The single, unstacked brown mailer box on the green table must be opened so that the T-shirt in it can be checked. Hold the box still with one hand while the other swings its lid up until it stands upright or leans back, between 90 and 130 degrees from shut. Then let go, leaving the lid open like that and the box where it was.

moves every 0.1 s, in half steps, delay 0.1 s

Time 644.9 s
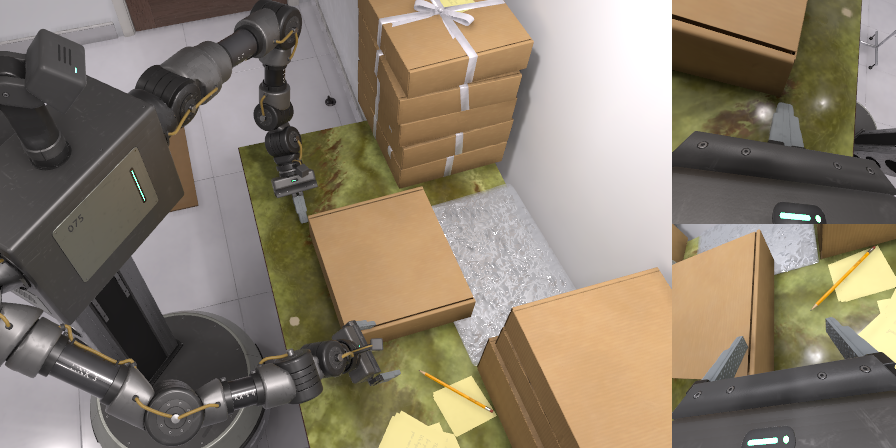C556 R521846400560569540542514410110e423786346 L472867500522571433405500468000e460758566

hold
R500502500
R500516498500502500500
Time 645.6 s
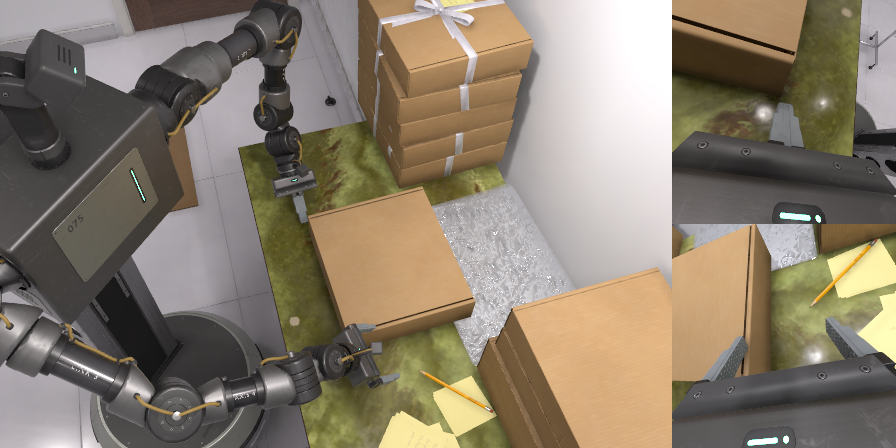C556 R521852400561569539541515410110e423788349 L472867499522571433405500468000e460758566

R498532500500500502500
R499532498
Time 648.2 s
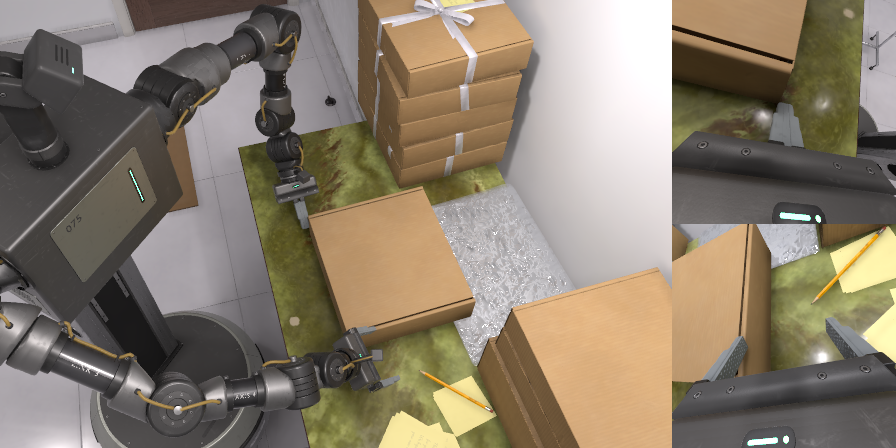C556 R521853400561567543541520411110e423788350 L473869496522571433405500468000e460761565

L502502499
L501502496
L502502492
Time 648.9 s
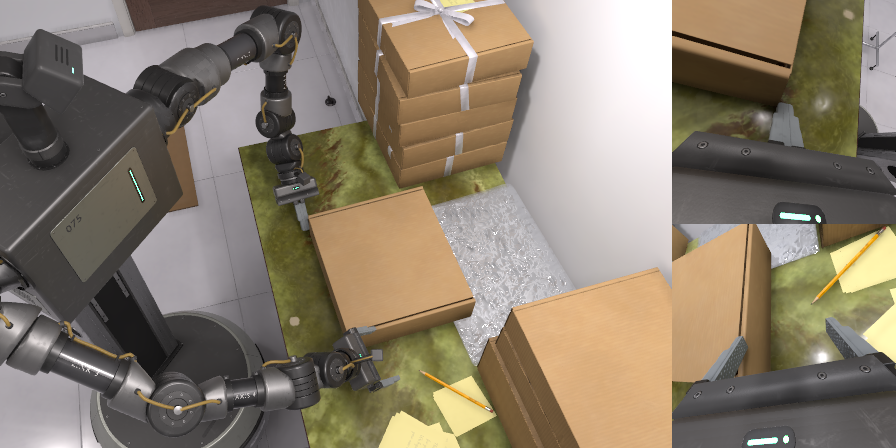C556 R521853400561567543541520411110e423788350 L474869494522571433405500468000e461761564

L504500493
L504500493
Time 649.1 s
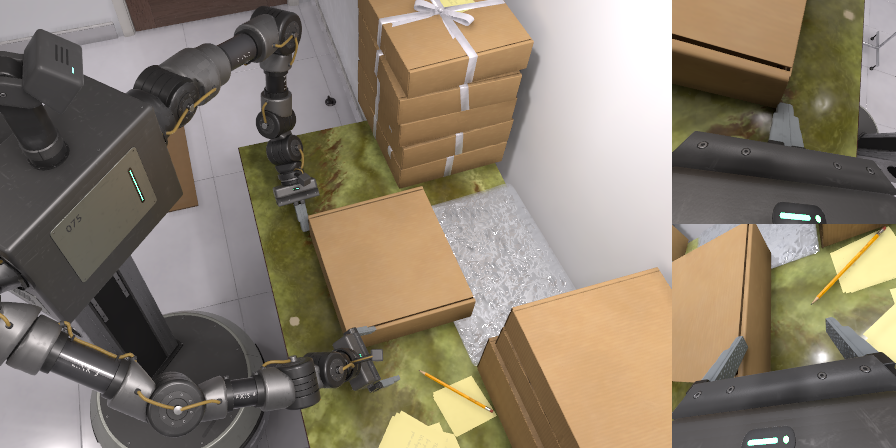C556 R521853400561567543541519411110e423788350 L474869494522571433405500468000e461761564

hold
L505502495
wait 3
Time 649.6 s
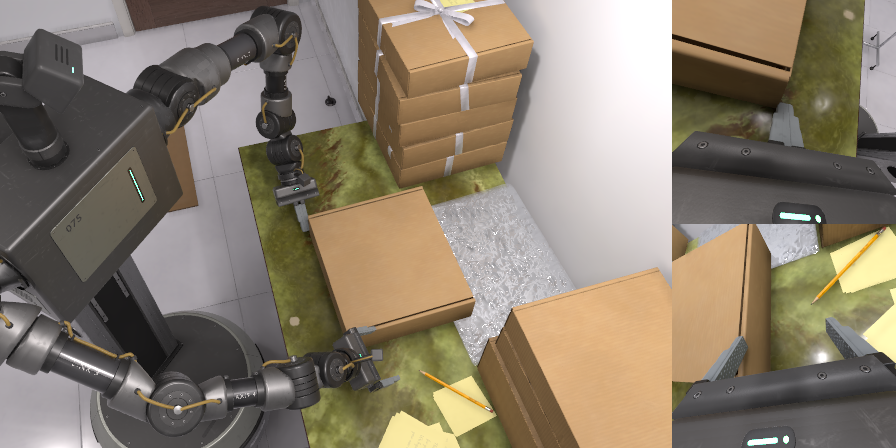C556 R521853400561567543541519411110e423788350 L474869494522571433405500468000e461762564

hold
L503500495
L504500493
L502500492
hold
L499500494
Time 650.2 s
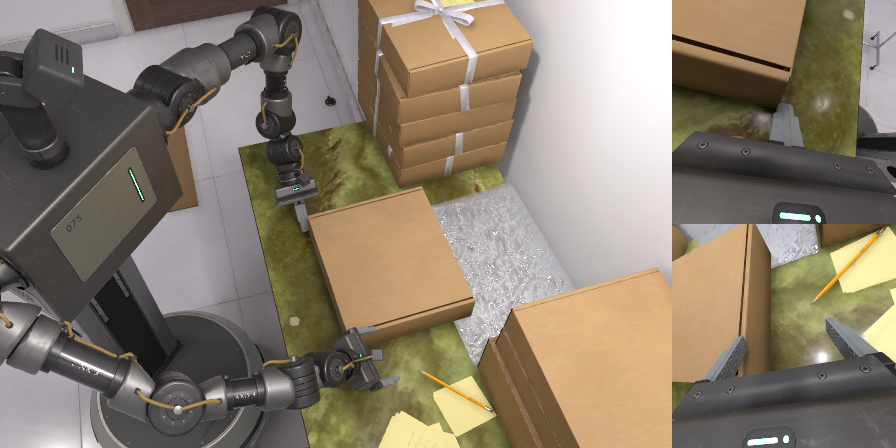C556 R521853400561567543541519411110e423788350 L473869494522571433405500468000e461761564

hold
L500502492
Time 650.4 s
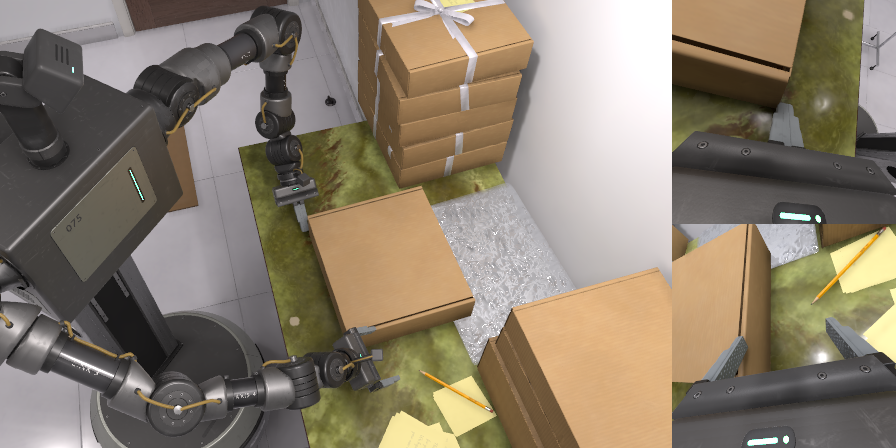C556 R521853400561567543541519411110e423788350 L473869494522571433405500468000e461762564

L500502492
L498500491
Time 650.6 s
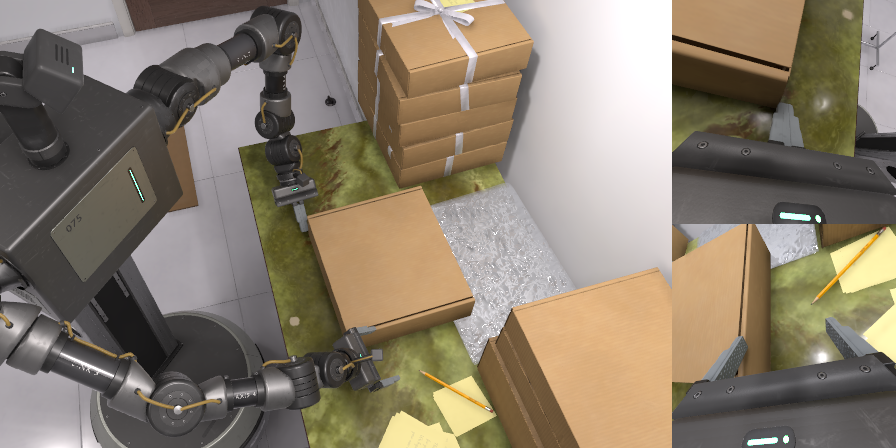C556 R521853400561567543542519411110e423788350 L473869494522571433405500468000e461762564

L498500493
L498500493
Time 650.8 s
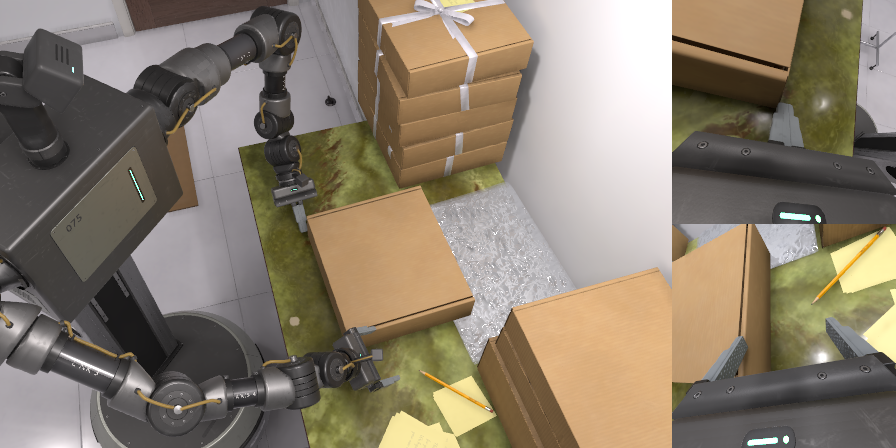C556 R521853400561567543542519411110e423788350 L472869494522571433405500468000e460762564

L498500491
L498500491
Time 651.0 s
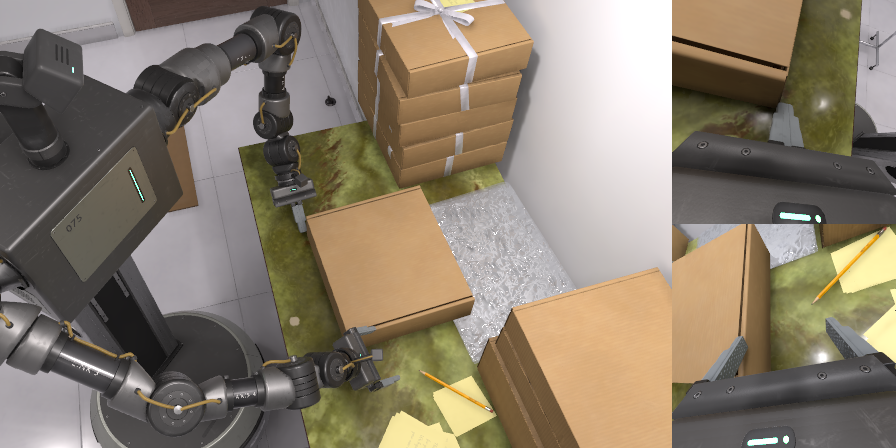C556 R521853400561567543542519411110e423788350 L472869493522571433405500468000e460762564

L496498493
L496498493
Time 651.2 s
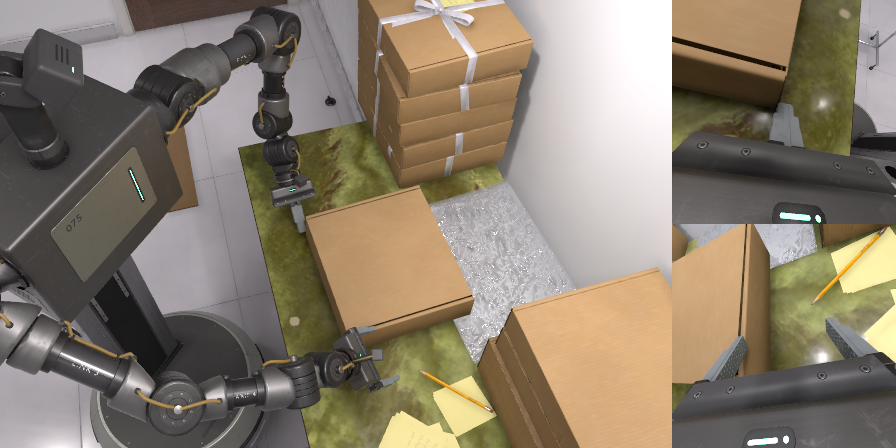C556 R521853400561567543542519411110e423788350 L471869493522571433405500468000e460762564

L496498491
L496498491
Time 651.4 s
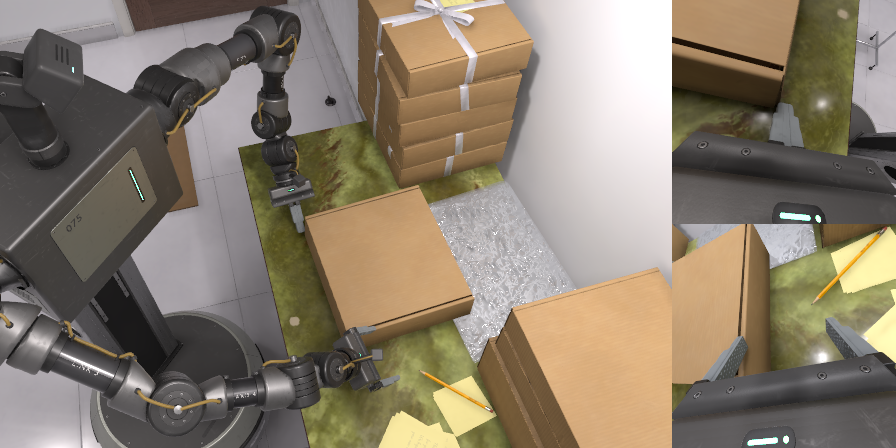C556 R521853400561567543542519411110e423788350 L470869493522571433405500468000e460762565

L496498491
L496498493
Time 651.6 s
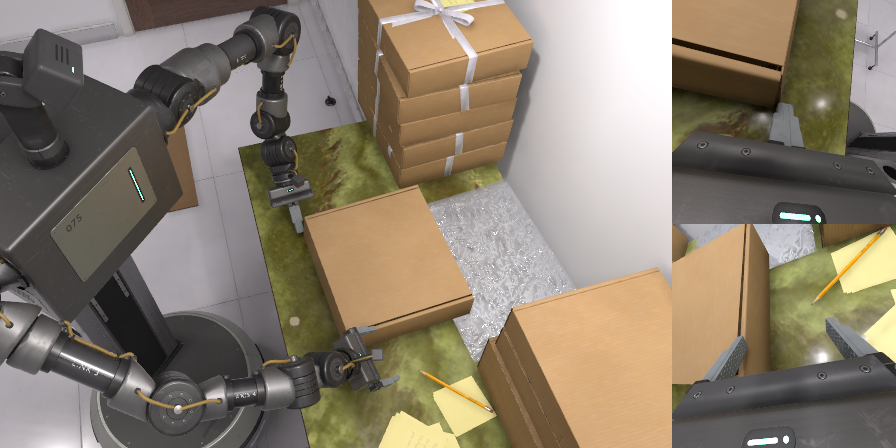C556 R521853400561567543542519411110e423788350 L469868493522571433405500468000e460762565

L496498493
L496498491
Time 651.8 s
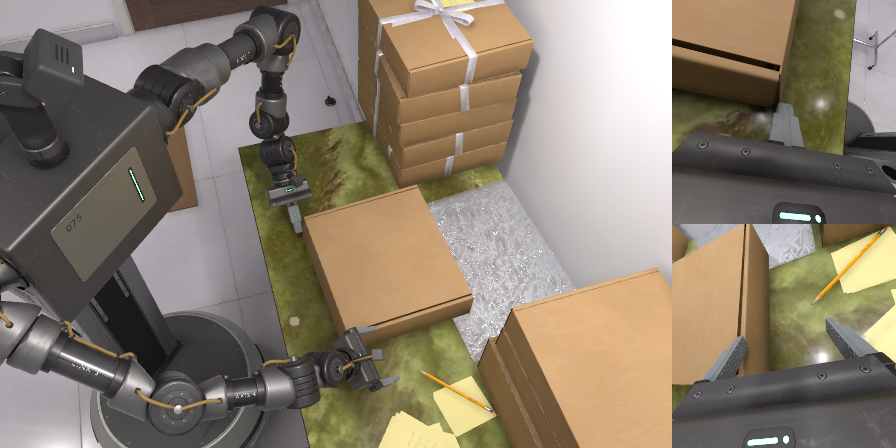C556 R521853400561567543542519411110e423788350 L469868492522571433405500468000e460762565

L496498491
L496496491
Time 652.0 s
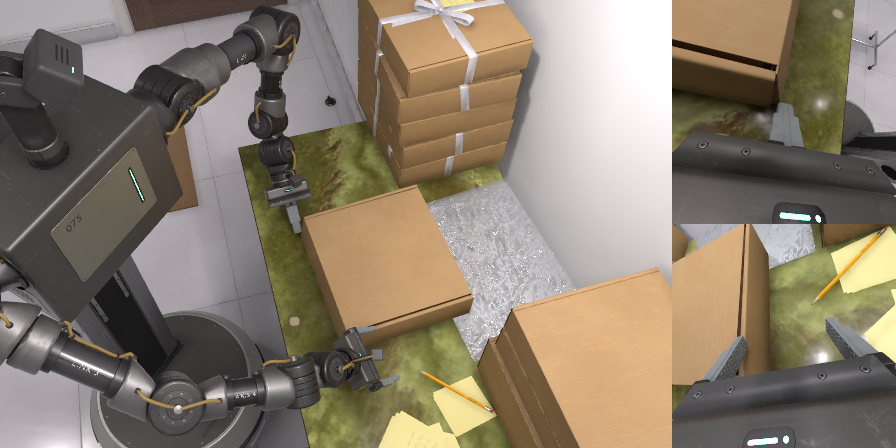C556 R521853400561567543542519411110e423788350 L468868492522571433405500468000e460762565

L496496491
L496496491
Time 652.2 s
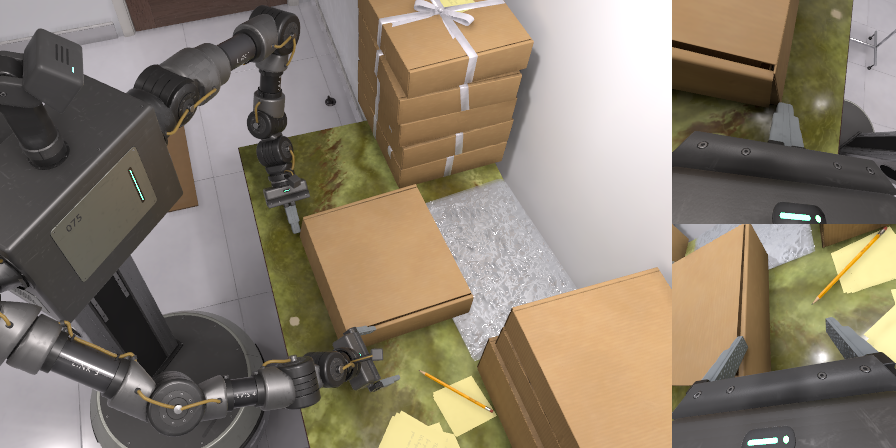C556 R521853400561567543542519411110e423788350 L467868492522571433405500468000e460762565

L496496493
L496496493
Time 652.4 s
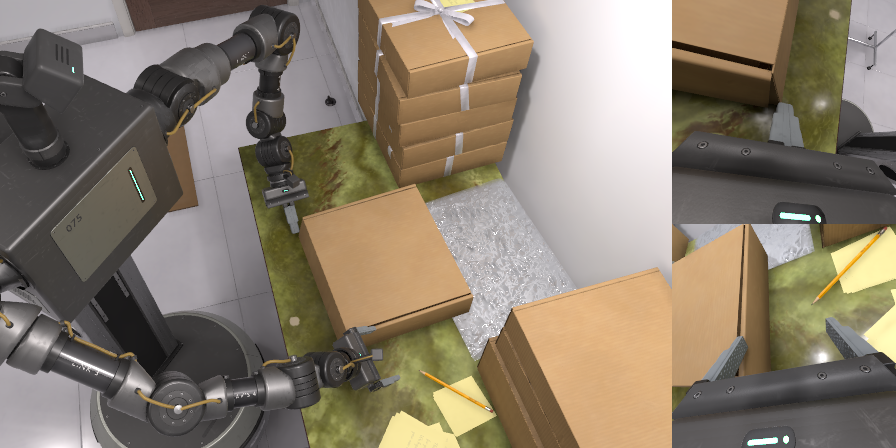C556 R521853400561567543542519411110e423788350 L467867492522571433405500468000e460762565

L498494493
L498494493
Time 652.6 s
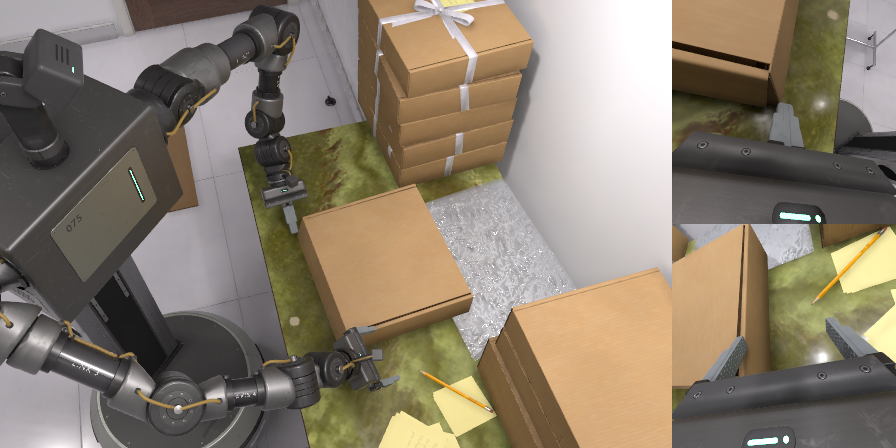C556 R521853400561567543542519411110e423788350 L466867491522571433405500468000e460762565

L498494493
L496496493
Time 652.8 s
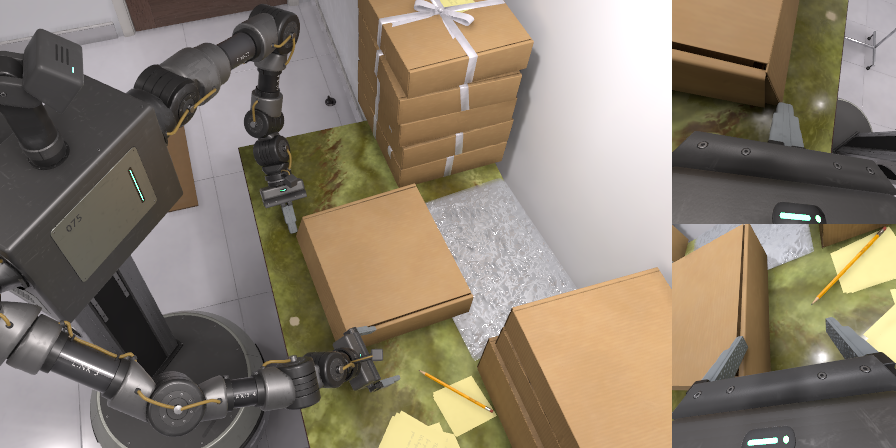C556 R521853400561567543541519411110e423788350 L465866491522571433405500468000e460761565

L498494493
L498494493
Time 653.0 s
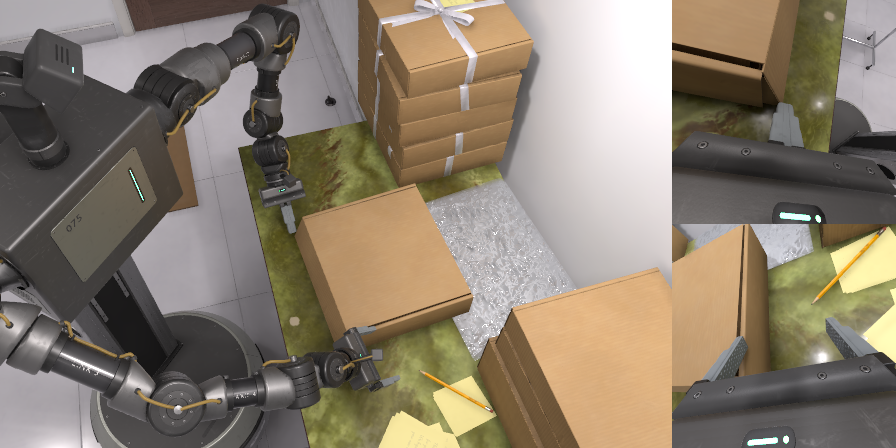C556 R521853400561567543541519411110e423788350 L465866491522571433405500468000e459761565

L498494491
L498494491
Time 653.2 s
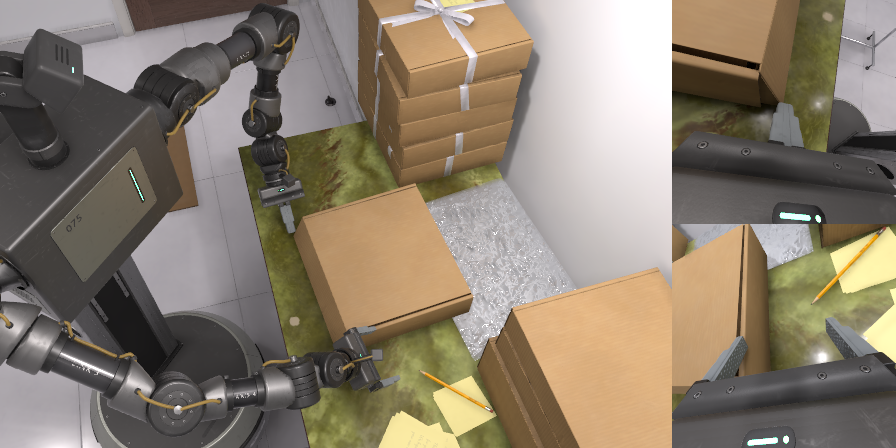C556 R521853400561567543541519411110e423788350 L464865491522571433405500468000e459761565

L499492494
L499492494
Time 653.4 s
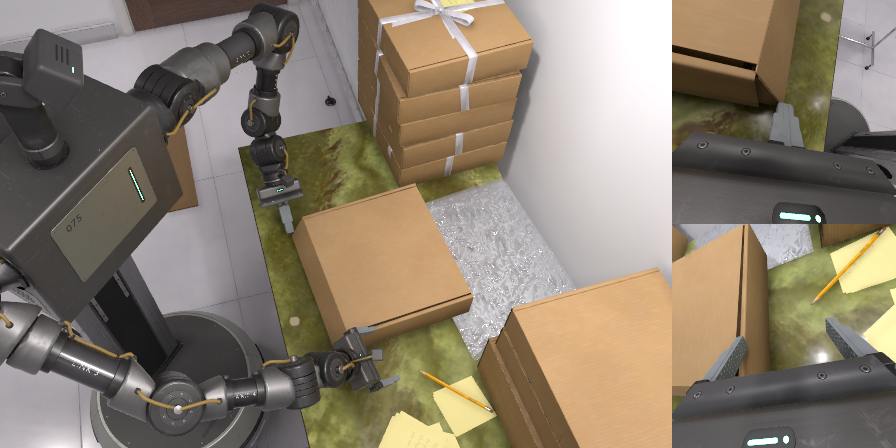C556 R521853400561567543541519411110e423788350 L463865490522571433405500468000e459761565

L499492494
L499492494
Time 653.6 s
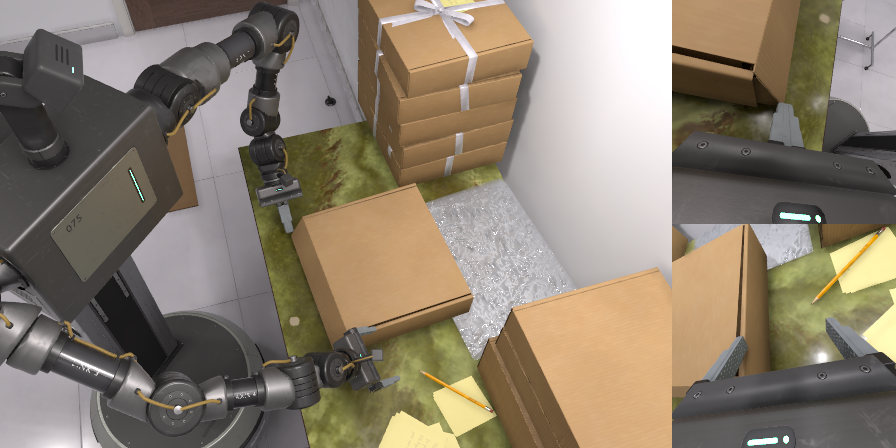C556 R521853400561567543541519411110e423788350 L463864490522571433405500468000e459760566

L500492492
L499492494
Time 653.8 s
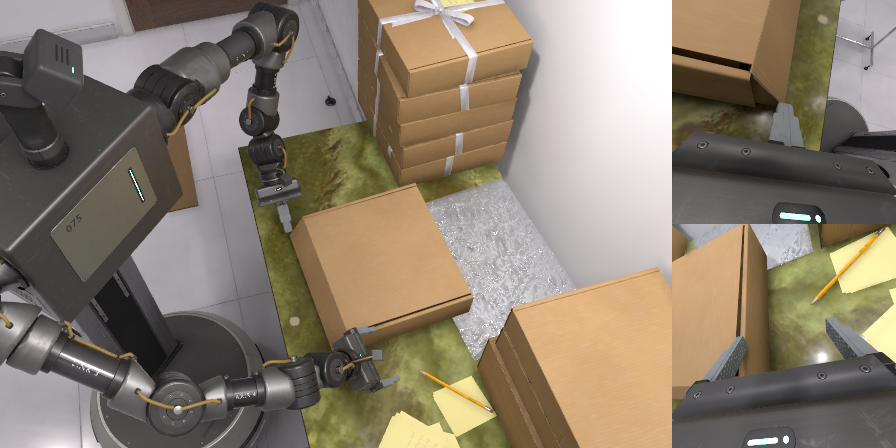C556 R521853400561567543541519411110e423788350 L462863490522571433405500468000e459760566

L501492494
L501494494
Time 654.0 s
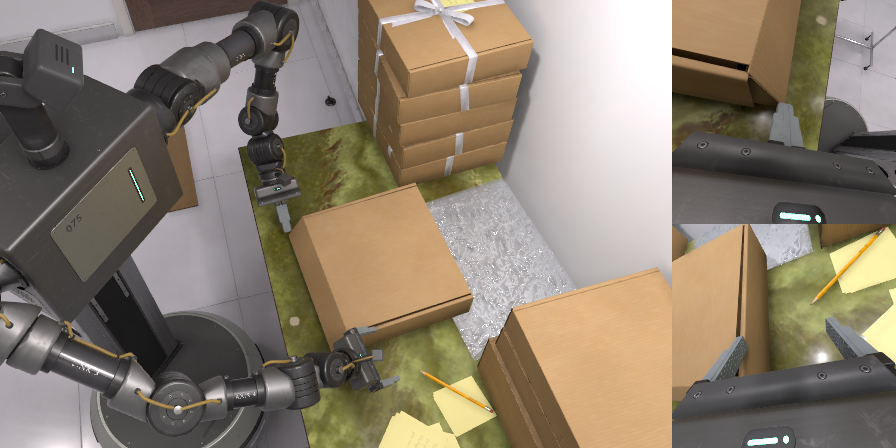C556 R521853400561567543541519411110e423788350 L462863490522571433405500468000e459759566

L501494494
hold
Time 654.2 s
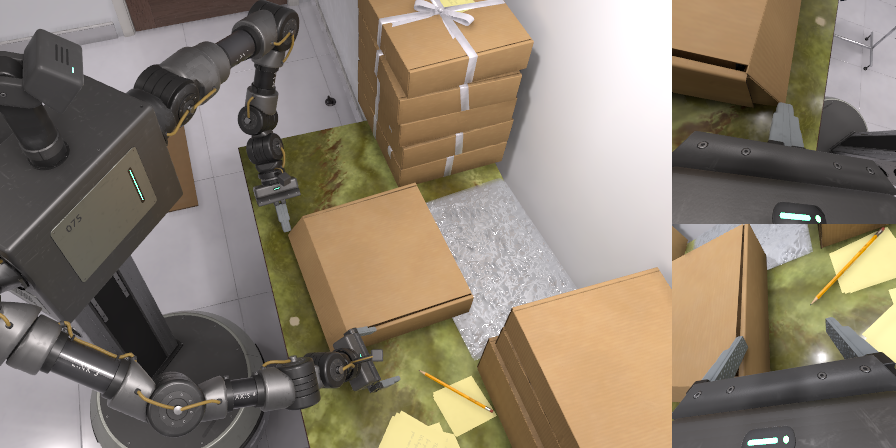C556 R521853400561567543541519411110e423788350 L462862490522571433405500468000e459759566

hold
L505498495
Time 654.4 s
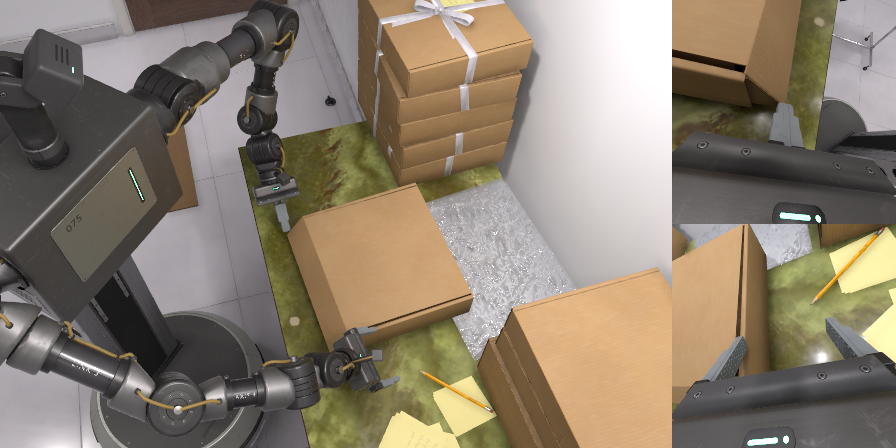C556 R521853400561567543541519411110e423788350 L461862489522571433405500468000e459759566

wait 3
L505500495
L503500495
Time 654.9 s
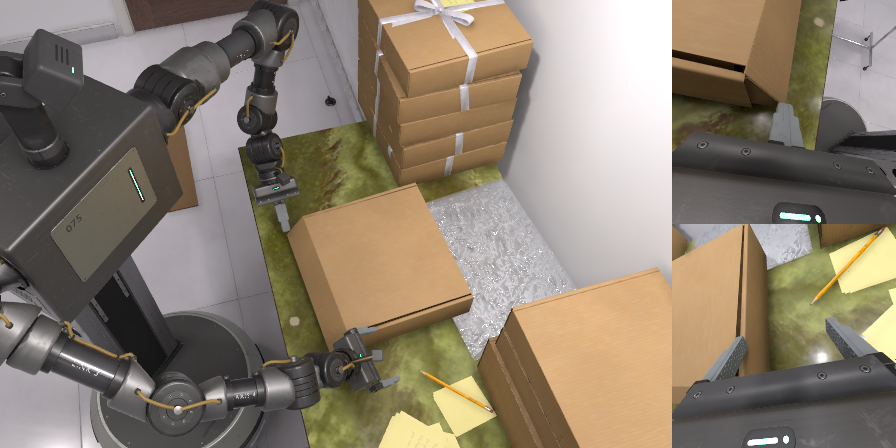C556 R521853400561567543541519411110e423788350 L461862489522571433405500468000e459759566

hold
L501500494
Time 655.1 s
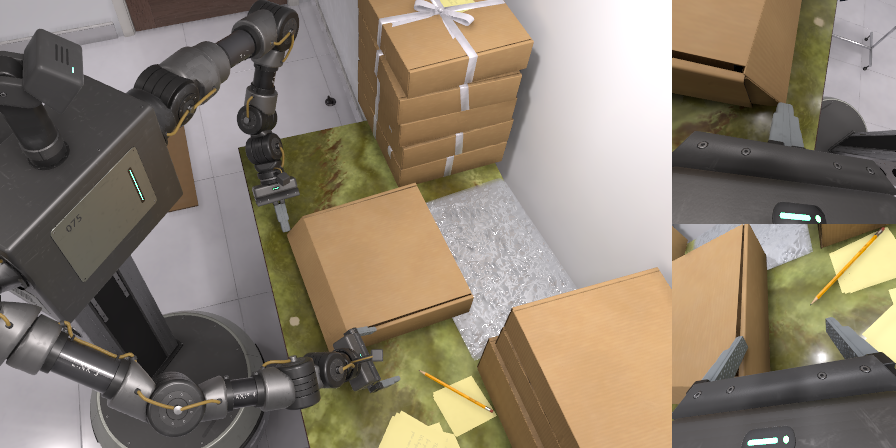C556 R521853400561567543541519411110e423788350 L461862489522571433405500468000e459759566

L499500494
L498500491
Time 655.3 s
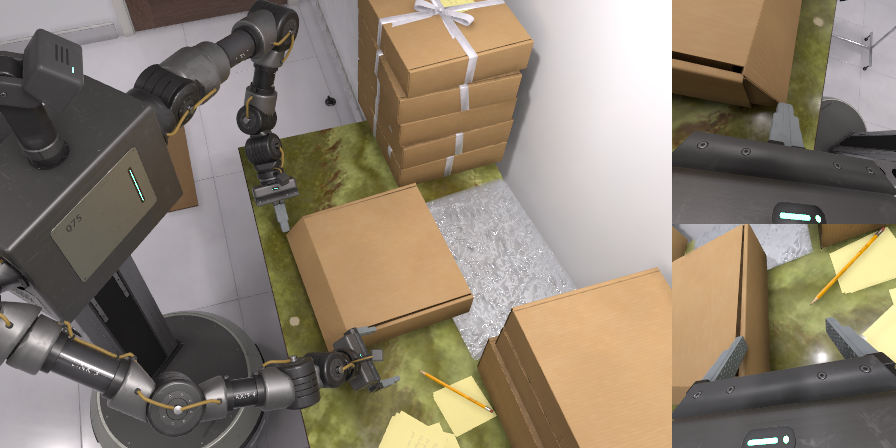C556 R521853400561567543541519411110e423788350 L461862489522571433405500468000e459759566

L499500494
L499498494
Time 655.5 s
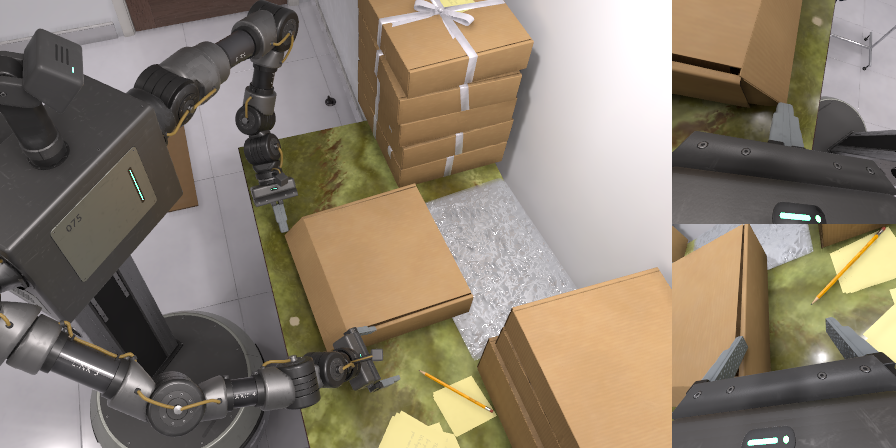C556 R521853400561567543541519411110e423788350 L460862489522571433405500468000e459760566

L500498492
L500498492
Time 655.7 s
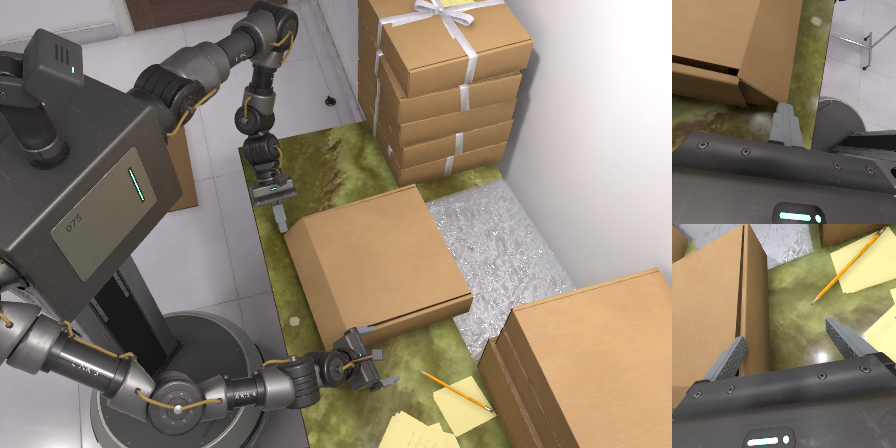C556 R521853400561567543541519411110e423788350 L459862489522571433405500468000e459760566

L499498494
L499496494
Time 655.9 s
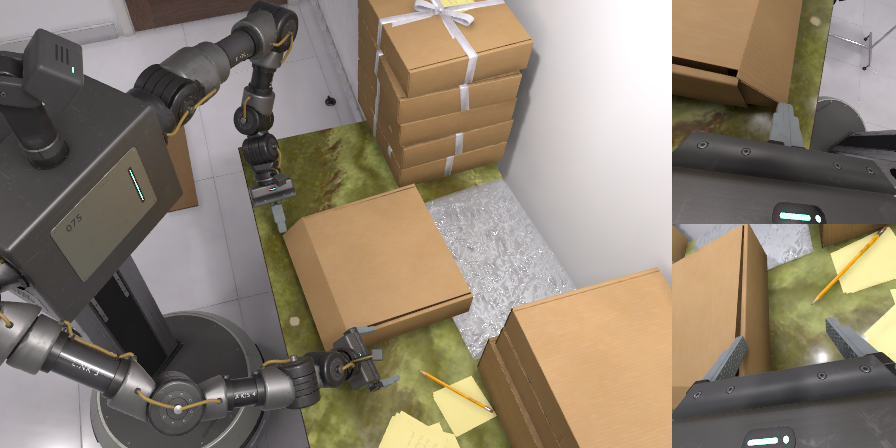C556 R521853400561567543541519411110e423788350 L459862489522571433405500468000e459760566

L499494494
L500492492
